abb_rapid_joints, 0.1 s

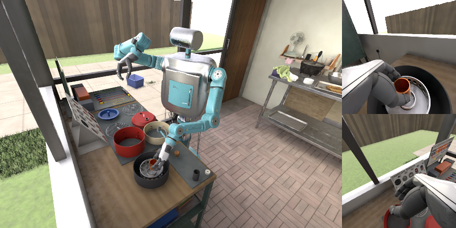R joints 114 33 -71 106 71 -115 157, 518 -157 493, 56 39 -73, 24 -92 -31, 26, tips 15 26 124, 21 67 125, 4 67 125. L joints 39 12 -31 79 5 -59 77, 647 127 99, 32 -47 -82, -83 -56 0, 37, tips 16 -20 124, 21 -71 125, 4 -71 125. Torso joints 348. Base. Camera 1152 496 832, -73 -40 -55, -51 86 5
T_ROB_R: MoveAbsJ [114.1,33.0,-71.2,106.2,71.2,-115.1,157.4], vmax, fine, tool0;
T_ROB_R: g_MoveTo 25.8;
T_ROB_R: Set_thumb [15.1,26.3,124.0];
T_ROB_R: Set_index [21.1,66.8,125.1];
T_ROB_R: Set_middle [4.1,67.4,124.9];
T_ROB_L: MoveAbsJ [39.0,11.9,-30.6,79.1,4.7,-58.6,77.4], vmax, fine, tool0;
T_ROB_L: g_MoveTo 36.7;
T_ROB_L: Set_thumb [15.6,-19.5,124.3];
T_ROB_L: Set_index [20.8,-71.4,125.4];
T_ROB_L: Set_middle [4.3,-71.1,125.3];
Set_torso [348.4];
Set_base [0.0,0.0,0.0];

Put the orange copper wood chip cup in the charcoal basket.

T_ROB_R: g_MoveTo 26.2;
T_ROB_R: Set_thumb [15.2,26.0,124.0];
T_ROB_R: Set_index [21.0,67.0,125.1];
T_ROB_R: Set_middle [4.1,67.6,125.0];
T_ROB_L: MoveAbsJ [38.9,11.9,-30.6,79.1,4.6,-58.6,77.4], vmax, fine, tool0;
T_ROB_L: g_MoveTo 22.0;
T_ROB_L: Set_thumb [17.6,-43.5,117.8];
T_ROB_L: Set_index [20.5,-55.8,121.3];
T_ROB_L: Set_middle [4.1,-61.4,122.4];
